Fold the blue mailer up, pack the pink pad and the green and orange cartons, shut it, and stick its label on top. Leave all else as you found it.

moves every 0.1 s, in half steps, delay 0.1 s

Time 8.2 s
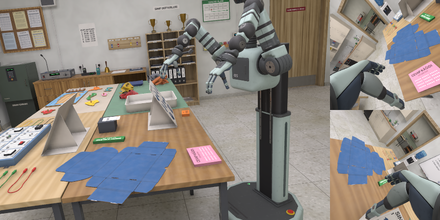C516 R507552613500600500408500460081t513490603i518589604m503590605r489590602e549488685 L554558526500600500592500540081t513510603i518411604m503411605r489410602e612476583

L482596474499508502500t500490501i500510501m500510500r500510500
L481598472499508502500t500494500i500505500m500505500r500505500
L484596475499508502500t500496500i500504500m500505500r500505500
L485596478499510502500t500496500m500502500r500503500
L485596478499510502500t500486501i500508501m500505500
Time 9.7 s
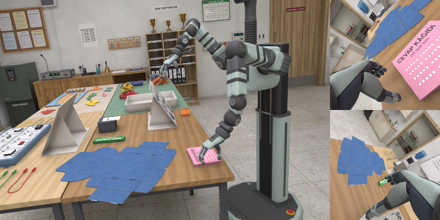C516 R507552612500600500408500460081t513490603i518589604m503590605r489590602e549488685 L539630507498600500598502518064t513499605i518423605m503423605r490422602e578521535

hold
hold
hold
L502496501
hold
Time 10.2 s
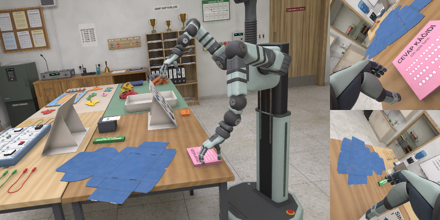C516 R507551613500600500408500460081t513490603i518589604m503590605r489590602e549488685 L539630508498600500598502519064t513499605i518423605m503423605r490422602e578521535

hold
hold
L501508503
L498528504
L496542503
L496546503500502500500
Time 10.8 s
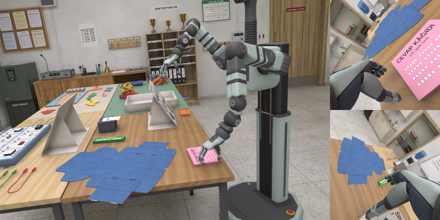C516 R507551613500600500408500460081t513490603i518589604m503590605r489590602e549488685 L539632508498600500598502519064t513499605i518423605m503423605r490422602e577523535

L496536503
L499520502
Lm500499500
L506508501t500497500
L505506507
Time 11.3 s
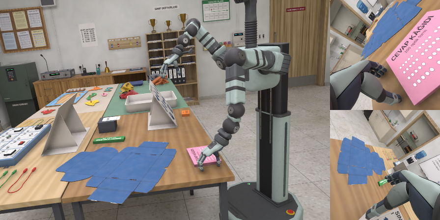C516 R507551613500600499408499460081t513490603i518589604m503590605r489590602e549488685 L537638508498600499598502518065t512501604i518423605m503423605r490422602e576529534

L503504520
L500504534
L500502547t503498501m500500501
L499502561t504498501
L500502572t504498501
